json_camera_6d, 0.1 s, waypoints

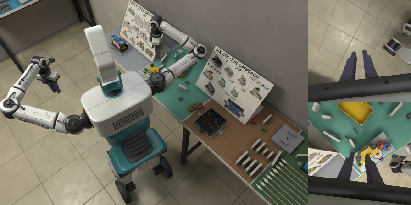R 25 -315 1623, 5 56 83, -13 82 -55, 31. L -618 -75 1569, 6 57 82, 97 15 -17, 19. Base. Camera 2150, -6 -57 -82
{"right": {"position": [0.025, -0.315, 1.623], "rotation": [0.990, 0.074, -0.116, -0.126, 0.824, -0.553], "gripper": 0.031}, "left": {"position": [-0.618, -0.075, 1.569], "rotation": [0.217, -0.810, 0.545, 0.975, 0.148, -0.168], "gripper": 0.019}, "base": [0.000, 0.000, 0.000]}

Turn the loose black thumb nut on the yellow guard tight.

{"done": true}
